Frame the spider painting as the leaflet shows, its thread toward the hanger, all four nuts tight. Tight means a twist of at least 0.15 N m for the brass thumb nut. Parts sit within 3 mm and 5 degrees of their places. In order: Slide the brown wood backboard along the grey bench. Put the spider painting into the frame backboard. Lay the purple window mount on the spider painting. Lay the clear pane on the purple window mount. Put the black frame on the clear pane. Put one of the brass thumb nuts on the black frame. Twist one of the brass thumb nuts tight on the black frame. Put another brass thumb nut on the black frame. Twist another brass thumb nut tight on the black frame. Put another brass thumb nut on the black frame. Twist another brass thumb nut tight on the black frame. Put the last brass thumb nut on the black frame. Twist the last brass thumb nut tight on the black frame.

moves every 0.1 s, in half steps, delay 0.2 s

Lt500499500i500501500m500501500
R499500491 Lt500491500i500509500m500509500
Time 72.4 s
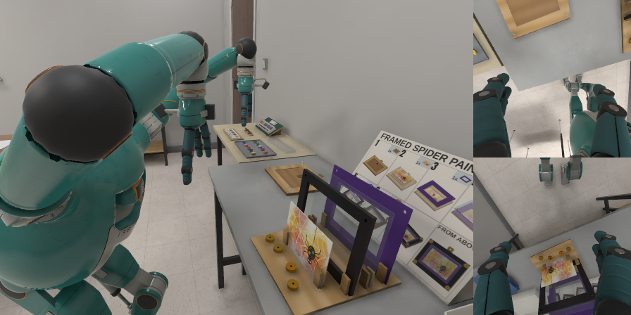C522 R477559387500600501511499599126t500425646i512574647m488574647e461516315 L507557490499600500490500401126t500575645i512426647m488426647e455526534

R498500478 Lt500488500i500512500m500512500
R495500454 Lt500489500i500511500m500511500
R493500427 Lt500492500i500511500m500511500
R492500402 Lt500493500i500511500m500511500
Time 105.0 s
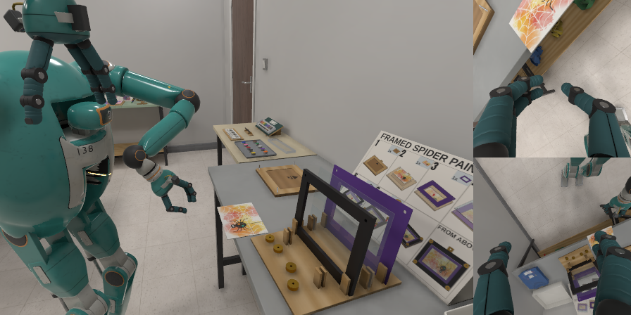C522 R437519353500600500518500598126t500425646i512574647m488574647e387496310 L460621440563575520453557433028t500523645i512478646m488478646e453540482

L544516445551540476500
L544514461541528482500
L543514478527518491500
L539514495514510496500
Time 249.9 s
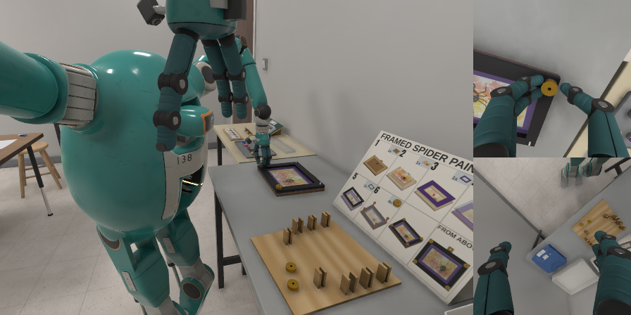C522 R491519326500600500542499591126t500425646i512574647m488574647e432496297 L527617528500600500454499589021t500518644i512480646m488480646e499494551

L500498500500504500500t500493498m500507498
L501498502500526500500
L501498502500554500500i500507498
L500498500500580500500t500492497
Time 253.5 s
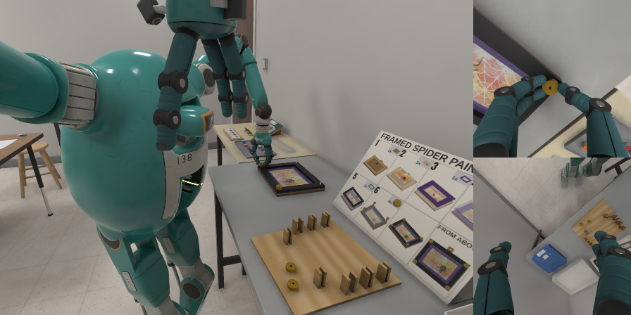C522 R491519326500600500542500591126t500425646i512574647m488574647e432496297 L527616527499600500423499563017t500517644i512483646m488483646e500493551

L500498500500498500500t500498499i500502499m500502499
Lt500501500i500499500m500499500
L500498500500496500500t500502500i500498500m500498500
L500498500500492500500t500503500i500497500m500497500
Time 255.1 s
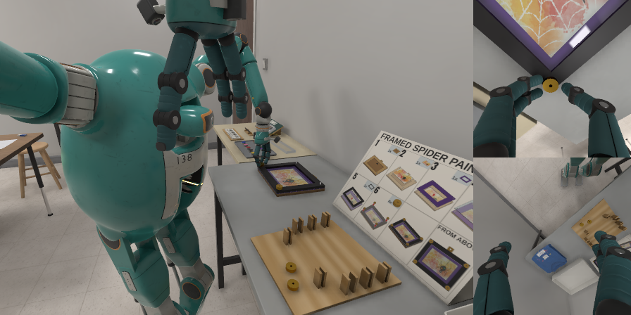C522 R491519326500600500542499591126t500425646i512574647m488574647e432496297 L527615527499600500462499407029t500524645i512478647m488478646e500492550

L503500501501384502500
L501500502501384502500
L503500501501384502500
L501500502501384502500
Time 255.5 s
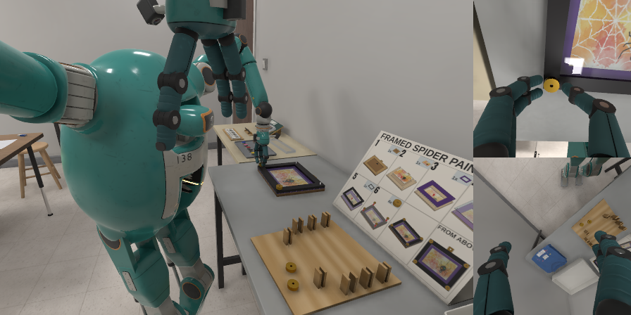C522 R491519326500600501542499591126t500425646i512574647m488574647e432496297 L527615527499600500546500411029t500524645i512478647m488478646e499493551

L501500502501384502500
L501500502501386502500
L501500502501384502500
L499500503501384502500
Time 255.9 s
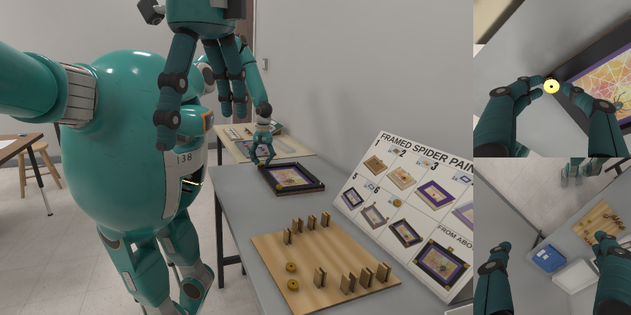C522 R491519326500600500542499591126t500425646i512574647m488574647e432496297 L528615527499600500597501477029t500524645i512478647m488478646e499493551

L499500503501384502500
L498500501501384502500
L498500501501384502500
L498500501501382502500
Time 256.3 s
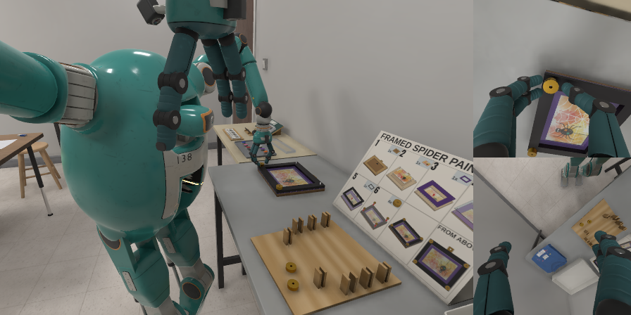C522 R491519326500600500542499591126t500425646i512574647m488574647e432496297 L528615528500600500581500559029t500524645i512478647m488478646e499492551

L498502501501382502500
L498504501501384502500
L498504501501384502500
L498504501501392502500
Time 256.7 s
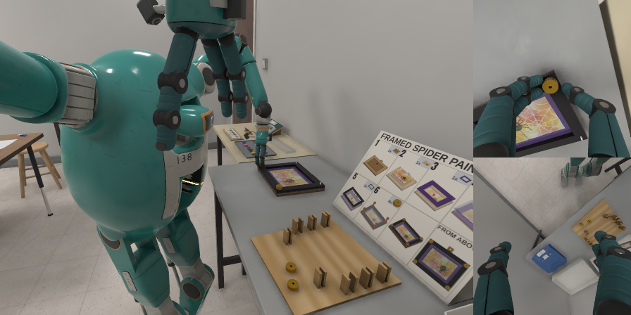C522 R491519326500600500542499591126t500425646i512574647m488574647e432496298 L527615528500600500507500600029t500524645i512478647m488478646e499493551

L498502501501432502500
L498502501500474500500
L500500500
hold
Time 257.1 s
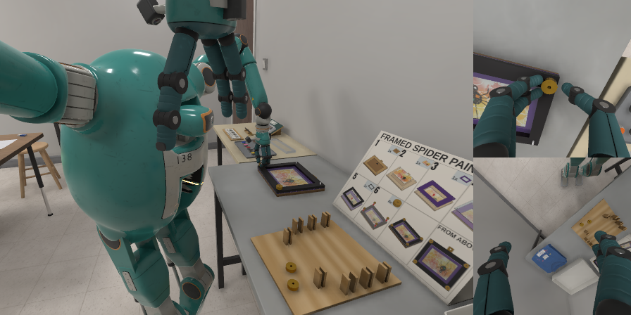C522 R491519326500600500542499591126t500425646i512574647m488574647e432496298 L527616528499600501456499590029t500524645i512478647m488478646e500493551

hold
L501500497t500496499i500503499m500502499
L501502497t500497500i500503500m500503500
L499502498t500496500i500505500m500504500
Lt500496501m500503501
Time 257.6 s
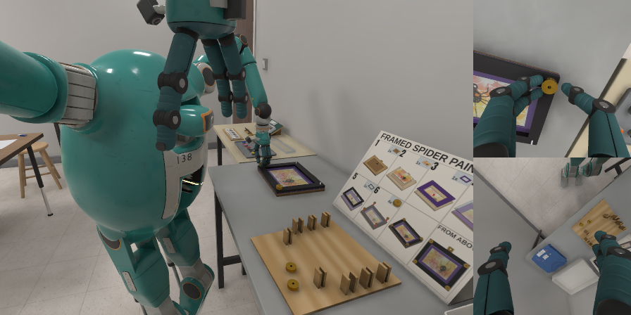C522 R491519326500600500542499591126t500425646i512574647m488574647e432496298 L527616528499600501456499590025t500521645i512479646m488479646e500493551

Lt500496500i500505500m500504500
Lt500496500i500499500m500499500
Lt500498499i500503499m500502499
Lt500494497i500506498m500505498
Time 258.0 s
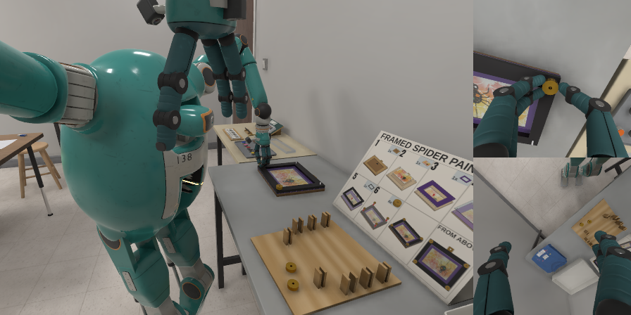C522 R491519326500600500542499591126t500425646i512574647m488574647e432496297 L527616528499600501456499590019t500517645i512482647m488481646e500493551

L500500500t500491496i500509497m500509497
L500500500500504500500
L500500500500526500500i500509497m500509498
L500500500500554500500m500508498
L501500502500580500500
L501500502500598500500
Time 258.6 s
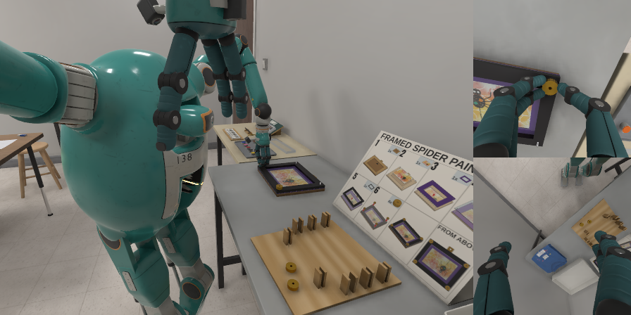C522 R491519326500600500542499591126t500425646i512574647m488574647e432496298 L527616528499600501475499597017t500516645i512483646m488482646e500493551

L500498500500608500500
L500500500500608500500
L502500499499608498500
L502498499499606498500
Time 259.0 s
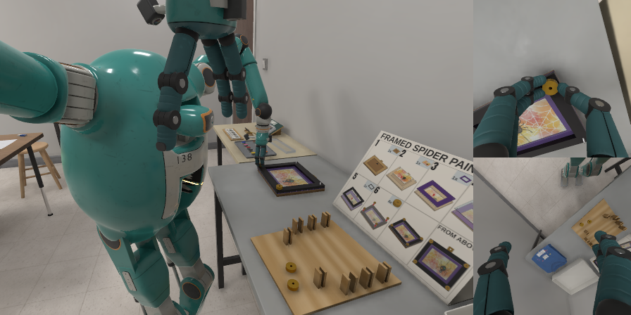C522 R491519326500600500542499591126t500425646i512574647m488574647e432496297 L527616528499600501549500587017t500517645i512483646m488482646e500493551

L502498499500608500500
L502500499500608500500
L501500497499608498500
L501498497499608498500
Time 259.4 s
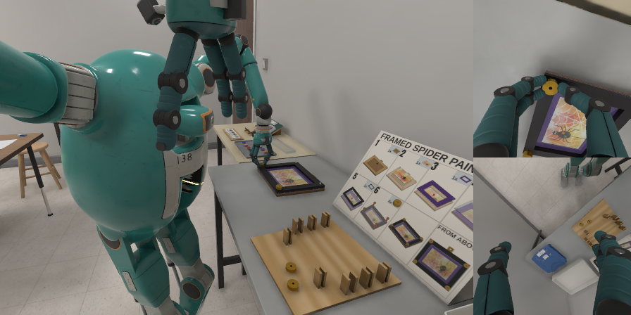C522 R491519326500600500542499591126t500425646i512574647m488574647e432496297 L528616527499600501596501527017t500517645i512483646m488483646e500494551

L501498497500608500500
L501500497500608500500
L499500498499608498500
L499498498499608498500
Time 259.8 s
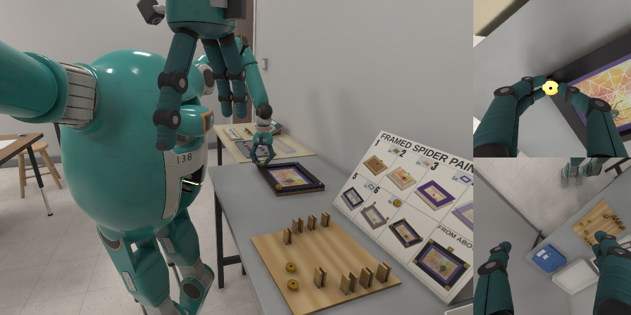C522 R491519326500600500542500591126t500425646i512574647m488574647e432496298 L528616527499600501586501449017t500517645i512483646m488483646e501494551

L499498498499606498500
L499500498500606500500
L499500498500608500500
L497498499499608498500
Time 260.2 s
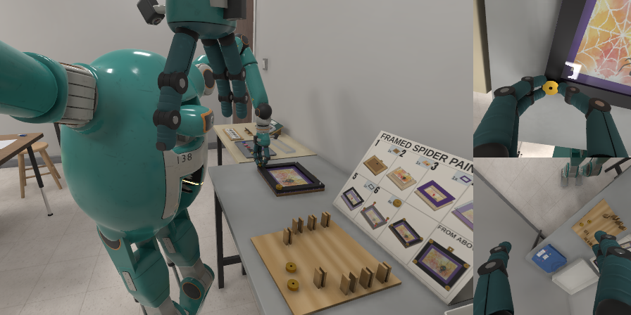C522 R491519326500600500542499591126t500425646i512574647m488574647e432496298 L527616526500600501524501403017t500517645i512483646m488483646e501493550

L498498501499608498500
L500500500499608498500
L500500500500608500500
L500498500500608500500
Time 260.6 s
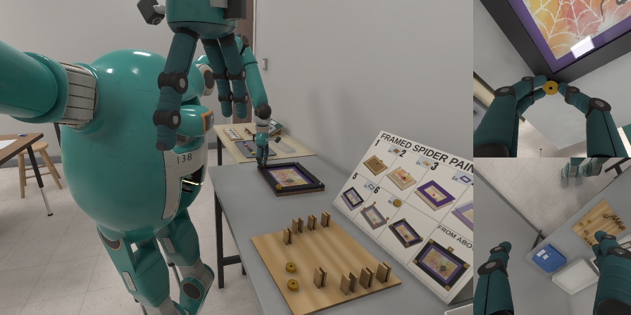C522 R491519326500600500542499591126t500425646i512574647m488574647e432496297 L527616526500600501447501415017t500517645i512483646m488483646e501493550

L500498500500608500500
L500498500499608498500
L498500501497608499500e495500503
L498500501500608500500
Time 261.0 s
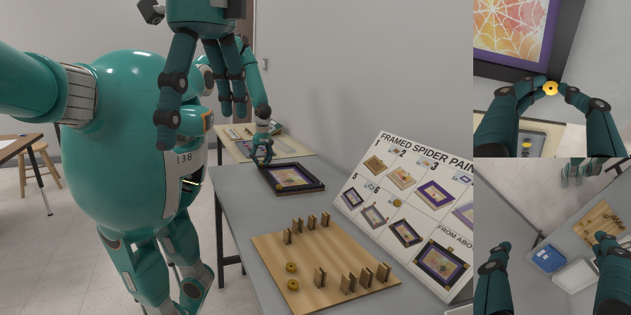C522 R491519326500600500542500591126t500425646i512574647m488574647e432496297 L527616527500600501402500479017t500517645i512483646m488483646e501493550

L500498500500608500500
L500498500500600500500
L500498500500562500500
L500498500500524500500
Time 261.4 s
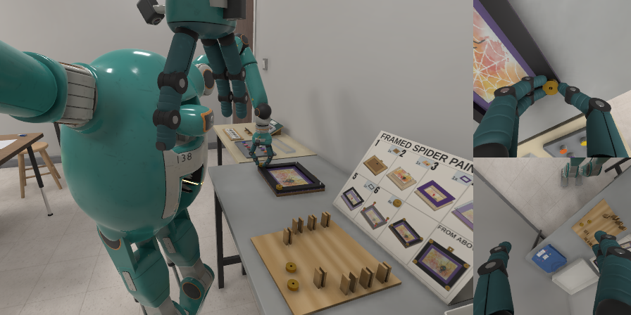C522 R491519326500600500542500591126t500425646i512574647m488574647e431496298 L527616527499600500416499554017t500517645i512484646m488483646e501493550

hold
hold
hold
hold
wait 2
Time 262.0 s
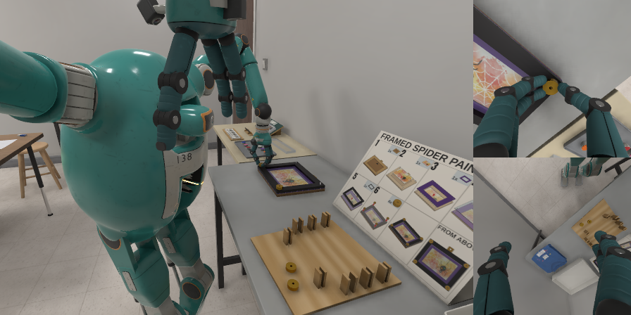C522 R491519326500600500542500591126t500425646i512574647m488574647e431495298 L527616527499600501422499562017t500517645i512484646m488483646e501493550

hold
Lt500495499i500503499m500503499
L500498500500498500500t500501500i500501500m500501500
L500496500500496500500t500501500i500498500m500498500
L500496500500492500500t500502500i500497500m500497500
L499496498500474500500t500503500i500496500m500496500
L499498498500452500500
L499498498500422500500
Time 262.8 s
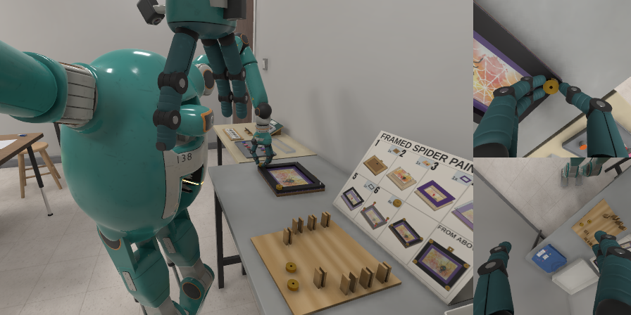C522 R491519326500600500542499591126t500425646i512574647m488574647e431495298 L527616527499600501418499558022t500520645i512481646m488481646e501492550

L500496500501396502500t500502500
L500498500501386502500i500499500
L502500499500384500500i500499500
L501500497500384500500
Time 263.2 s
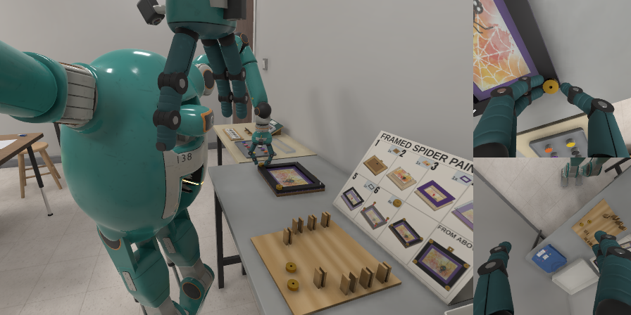C522 R491519326500600500542499591126t500425646i512574647m488574647e431495298 L527615527499600501400499498027t500522645i512479647m488478646e500492550

L501500497501384502500m500499500
L502500499501384502500
L503500501501384502500
L503500501500384500500
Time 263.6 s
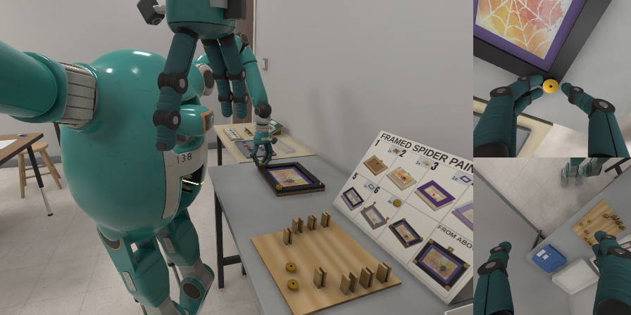C522 R491519326500600500542499591126t500425646i512574647m488574647e431496298 L527615526499600501436500423028t500523645i512478647m488478647e500492550

L502500499500384500500
L500500500501384502500
L503500501501386502500
L504500502501384502500
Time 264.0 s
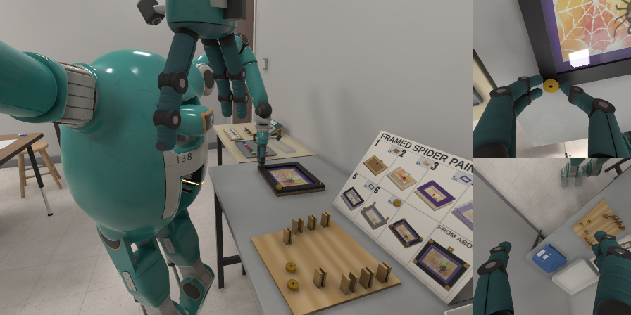C522 R491519326500600500542499591126t500425646i512574647m488574647e431495298 L527615526500600501517501401029t500523645i512478647m488477647e500492550

L502500503501384502500
L501500502501384502500
L499500503503384501500
L499500503503384501500e493502504
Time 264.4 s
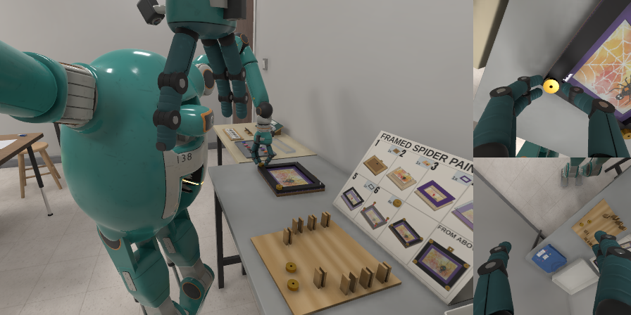C522 R491519326500600500542499591126t500425646i512574647m488574647e431495298 L528615527499600501585501448029t500523645i512478647m488477647e501492550

L498500501500384500500
L500500500500384500500
L498500504501384502500
L498500504501384502500
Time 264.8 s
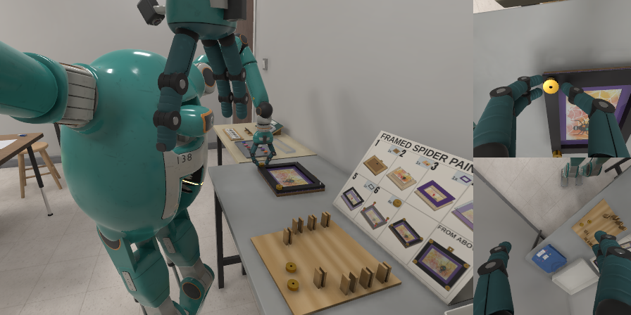C522 R491519326500600500542499591126t500425646i512574647m488574647e432496297 L528615527499600501595501531029t500523645i512478647m488477647e500492551

L498500501501384502500
L498502501501384502500
L498504501501384502500
L497504499500384500500
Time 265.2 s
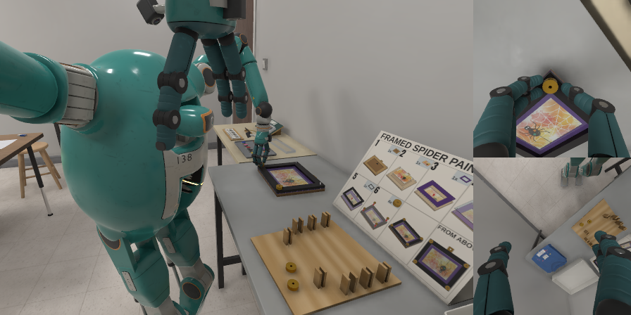C522 R491519326500600500542499591126t500425646i512574647m488574647e432496297 L527615528499600501538500592029t500523645i512478647m488477647e500492551

L497504499500392500500
L497502499501432502500
L500502500501476502500
L502500499500496500500
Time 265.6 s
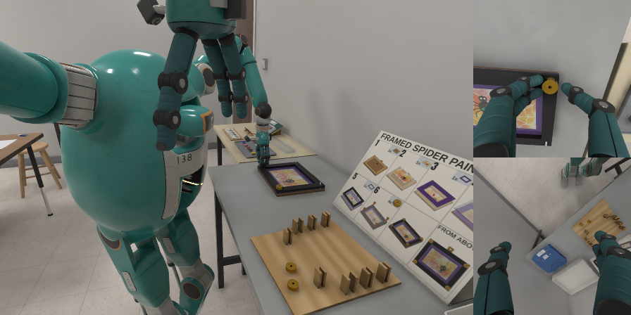C522 R491519326500600500542499591126t500425646i512574647m488574647e432496297 L527616528499600500460500592029t500523645i512478647m488477647e500493551

hold
hold
L500502500t500499500i500501500
L500504500t500496499i500503499m500503499
Lt500497500i500503500m500503500
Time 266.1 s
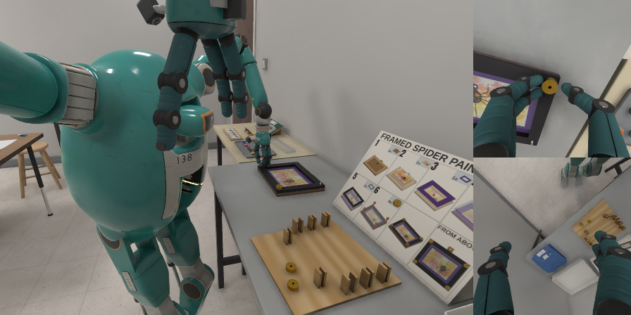C522 R491519326500600500542499591126t500425646i512574647m488574647e432496297 L527616528499600500456499590029t500523645i512478647m488477647e500493551

Lt500495500i500505500m500504500
Lm500504500
Lt500496500i500499500m500504500
Lt500499500i500501500m500501500
